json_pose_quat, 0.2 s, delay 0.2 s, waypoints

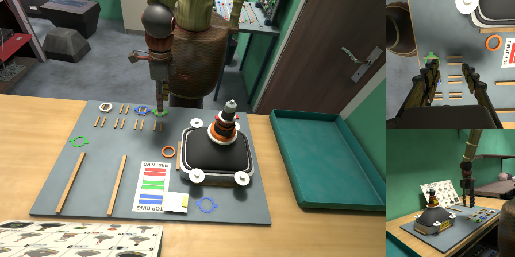R 499 -43 902, -1 0 -100, 99 13 -1, 50. Base. Camera 1040 96 1400, -66 -1 -75, -13 99 10
{"arm": {"position": [0.499, -0.043, 0.902], "rotation": [0.005, -0.660, -0.751, 0.002], "gripper": 0.050}, "base": [0.000, 0.000, 0.000]}

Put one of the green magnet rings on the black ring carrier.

{"arm": {"position": [0.446, -0.066, 0.847], "rotation": [0.004, -0.658, -0.753, -0.001]}, "base": [0.001, 0.000, 0.000]}
